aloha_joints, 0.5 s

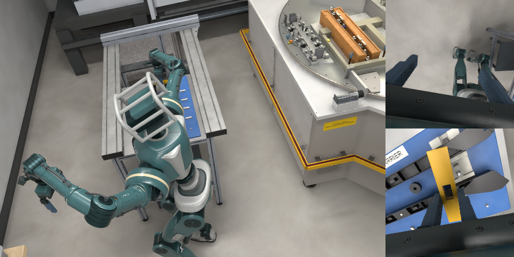R joints 66 96 -85 51 -75 78 -51, 225 -763 108, 0 2 -100, 6 -100 -2, 27. L joints -10 133 35 97 136 -101 29, 366 316 447, 0 0 -100, 0 -100 0, 110. Torso joints 384. Base. Camera -399 961 1560, 18 -66 -73, -98 -12 -14
[-0.171, 2.328, 0.607, 1.694, 2.370, -1.755, 0.509, 1.00, 1.144, 1.678, -1.475, 0.886, -1.312, 1.364, -0.884, 0.25, 0.384, 0.000, 0.000, 0.000]

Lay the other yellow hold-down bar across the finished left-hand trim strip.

[-0.171, 2.328, 0.607, 1.694, 2.370, -1.755, 0.509, 1.00, 1.164, 1.516, -1.422, 0.599, -1.370, 1.422, -1.220, 0.17, 0.384, 0.000, 0.000, 0.000]
